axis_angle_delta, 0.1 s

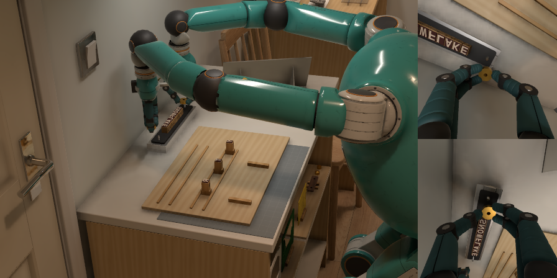R 646 -125 65, 0 -1 -100, -96 -29 1, 15, tips 0 -17 145, 12 16 146, -12 16 146. L 662 71 76, 0 0 -100, -39 92 0, 15, tips 0 16 144, 12 -17 146, -12 -16 146. Base. Camera -64 1550 943, 31 -82 -49, -94 -33 -4

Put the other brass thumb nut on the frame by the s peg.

right position: 0.0 0.0 0.0; gripper: 0.0; thumb: 0.0 1.0 -0.4; index: 0.0 -0.8 -0.3; middle: 0.0 -0.8 -0.3
left position: -0.1 0.0 -0.7; gripper: 0.0; thumb: 0.0 -1.2 -0.5; index: 0.0 0.9 -0.4; middle: 0.0 0.8 -0.3
base: 0.0 0.0 0.0
